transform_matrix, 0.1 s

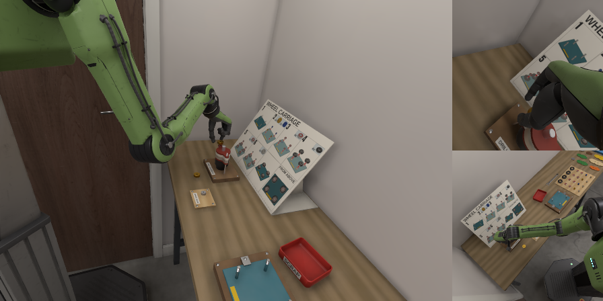R 513 -289 119, 0 0 -100, 90 -43 0, 15, tips 14 26 124, 15 68 125, 6 44 74, -10 40 66. Base. Camera -287 -607 533, 83 29 -47, 38 -92 12
matrix: 0.431 0.902 0.001 0.513 0.902 -0.431 -0.005 -0.289 -0.004 0.003 -1.000 0.119; gripper: 0.015; thumb: 0.014 0.026 0.124; index: 0.015 0.068 0.125; middle: 0.006 0.044 0.074; ring: -0.010 0.040 0.066
base: 0.000 0.000 0.000

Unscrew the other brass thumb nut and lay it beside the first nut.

matrix: 0.506 0.863 0.001 0.519 0.863 -0.506 -0.004 -0.317 -0.003 0.003 -1.000 0.119; gripper: 0.014; index: 0.015 0.067 0.125
base: 0.000 0.000 0.001
